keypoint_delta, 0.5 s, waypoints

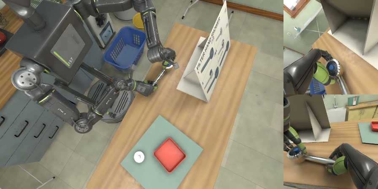R 3 767 337, 43 72 54, 78 0 -63, 9, tips 14 30 124, 15 64 125, 6 45 63, -10 43 56, -22 42 51. L 92 730 451, 0 100 0, -62 0 -78, 61, tips 16 -7 124, 24 -83 125, 6 -84 125, -10 -43 56, -22 -41 51. Base. Camera 783, -9 94 33, 100 9 0

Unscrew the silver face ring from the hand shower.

R499499501508501493494501505t501510497i502491498m500500500r500500500l500500500 L500471500508501511489501488t503462492i499519498m500519496r500501500l501501501
